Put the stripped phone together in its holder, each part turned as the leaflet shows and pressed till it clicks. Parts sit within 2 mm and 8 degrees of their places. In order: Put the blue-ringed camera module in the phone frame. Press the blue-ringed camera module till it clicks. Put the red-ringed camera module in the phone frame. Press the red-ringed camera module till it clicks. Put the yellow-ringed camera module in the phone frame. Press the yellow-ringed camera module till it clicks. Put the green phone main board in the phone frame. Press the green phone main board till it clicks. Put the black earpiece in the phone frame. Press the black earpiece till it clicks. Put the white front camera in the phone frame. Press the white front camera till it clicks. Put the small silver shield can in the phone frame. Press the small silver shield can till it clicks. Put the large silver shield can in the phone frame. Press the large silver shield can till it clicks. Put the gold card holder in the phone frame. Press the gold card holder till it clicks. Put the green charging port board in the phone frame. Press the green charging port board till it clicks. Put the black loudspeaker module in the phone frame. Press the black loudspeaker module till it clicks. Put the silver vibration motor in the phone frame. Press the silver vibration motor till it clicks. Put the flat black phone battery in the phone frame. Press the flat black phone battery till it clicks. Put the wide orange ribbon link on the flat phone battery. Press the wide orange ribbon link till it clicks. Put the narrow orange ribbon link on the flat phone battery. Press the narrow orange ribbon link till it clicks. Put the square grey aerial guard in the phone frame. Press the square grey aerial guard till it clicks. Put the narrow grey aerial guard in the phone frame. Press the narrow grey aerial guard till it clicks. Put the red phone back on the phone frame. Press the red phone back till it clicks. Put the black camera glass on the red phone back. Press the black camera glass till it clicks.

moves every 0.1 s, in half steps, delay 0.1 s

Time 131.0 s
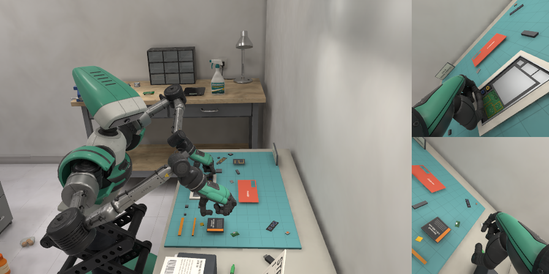C524 R503650450500600500600500510016t517525606i517569607m506543574r490540566l478539560e406635422 L495681558510599507401509512000t518460606i520449608m507457568r490459561l479459555e460611640

L499506502497500497500
L500504502t500499499
L500502502
L499502504
L499502506
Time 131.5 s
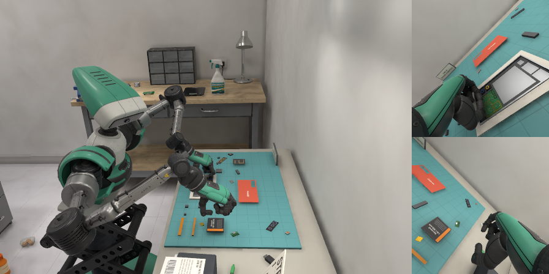C524 R503650450500600500600500510016t517525606i517569607m506543574r490540566l478539560e406635422 L495682559512599506401511511000t518460606i520449608m507457568r490459561l479459555e460612641

L499500506
L499500506t500497498i500503497
Lt500495497i501505496m500499498r500499498l500500498
L501502504m500500497r500500497
Lm500500497r500500497l500499498
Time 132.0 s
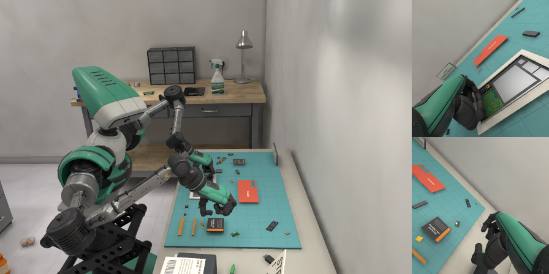C524 R503650450500600500600500510016t517525606i517569607m506543574r490540566l478539560e406635422 L495682560512599506401511512000t518460605i520449607m507456567r490459559l479459554e460612642

L501500504t500494498i500506497m500500497r499499498l500499498
Lr499499498
L500498502m500499498
L501494504r500499499l500500499e496492501
L501490504e495490503
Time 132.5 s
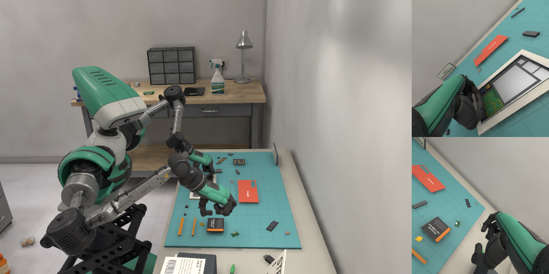C524 R503650450500600500600500510016t517525606i517569607m506543574r490540566l478539560e406635422 L495681560511599506401511512000t518460606i519449607m507455563r490458557l478458552e459611642

L501486506493500504500r500499499e486496520
L502486508485500508500e481508531
L502490510
hold
hold
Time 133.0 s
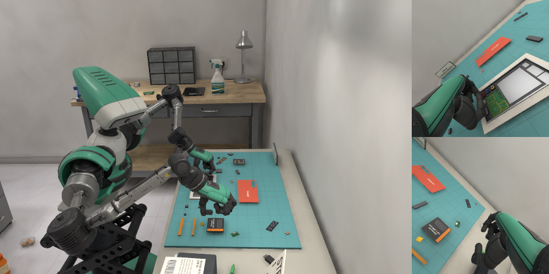C524 R503650451500600500600500510016t517525606i517569607m506543574r490540566l478539560e406635422 L495679561508600499401508511000t518460606i519449607m507455563r490457556l478458551e456612647

L500498500
hold
Lt500498499i500502499m500500499
L498500500t500499499i500501499m500500502r500501501l501500501
Lm500501503r500501503l501501502
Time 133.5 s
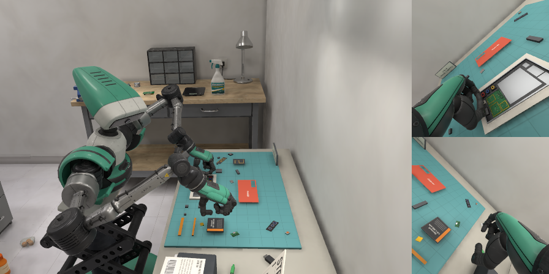C524 R503650450500600500600500510016t517525606i517569607m506543574r490540566l478539560e406635422 L495679561508600499401508511000t518460606i519449607m507455563r490457556l478458551e456612647

Lt500499499m500501504r500501503l501501503
Lr500501503
L500502500m500500502
L498506500r500500501l500500501
L498508500498500500500
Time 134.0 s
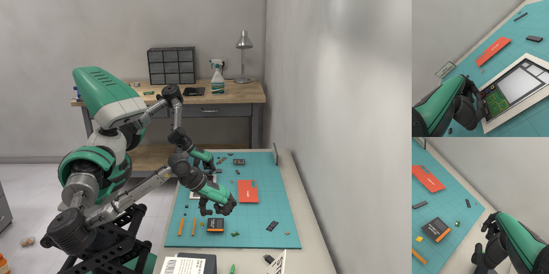C524 R503650450500600500600500510016t517525606i517569607m506543574r490540566l478539560e406635422 L495679561508600500401508511000t518461606i519449607m507456567r490459560l479459554e456612647

L498508500
L498510500
L498510500
L500506500
L502504500t501496499i501504499
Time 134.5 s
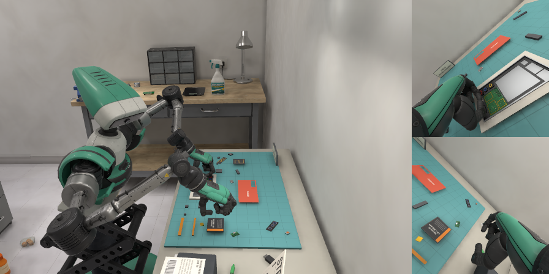C524 R503650450500600500600500510016t517525606i517569607m506543574r490540566l478539560e406635422 L494681561508600499401508511000t517460605i519449607m507456567r490459560l478459555e457613647

L502506500t501494498i501506498m500500499r500499498l500500499
L500510500m500500497r500499497l500499498
L498516500
L499520502m500499498r500499498l500499498
L499524502i501505498m500499498r500499498
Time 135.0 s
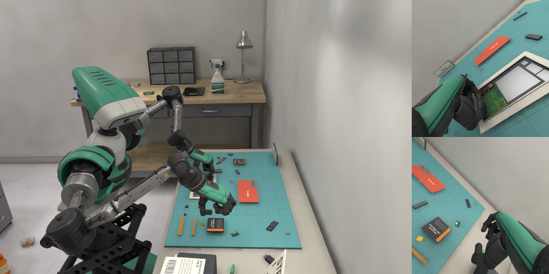C524 R503649450500600500600500510016t517525606i517569607m506543574r490540566l478539560e406635422 L495682561509600498401509511000t517460605i519450607m507456564r490457557l478458552e457614647

L499526502
L499530502
L499536502l501500499
L499540502
L504502501
R506502501 L502502501
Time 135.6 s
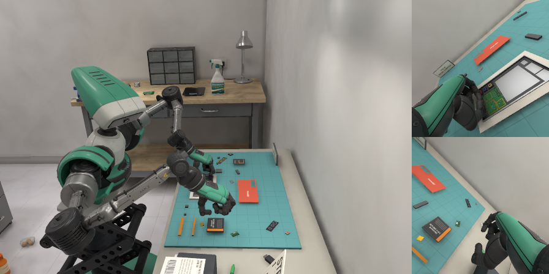C524 R502649450500600500600500510016t517525606i517569607m506543574r490540566l478539560e406635422 L494682561508600498401508511000t517459605i520449606m507455563r490457556l478458551e457614647

hold
hold
hold
L500504500
L498500500
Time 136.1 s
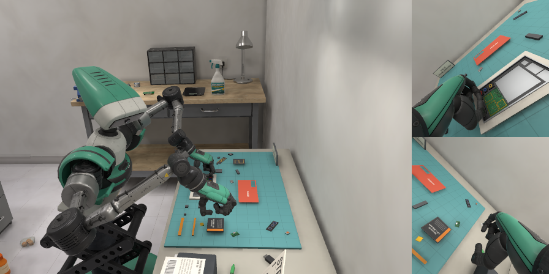C524 R503650450500600500600500510016t517525606i517569607m506543574r490540566l478539560e406635422 L495682561508600499401508511000t517460606i520450607m507455563r490457556l478458551e457614647

L498488500
L498480500
L500484500t501494497
hold
hold
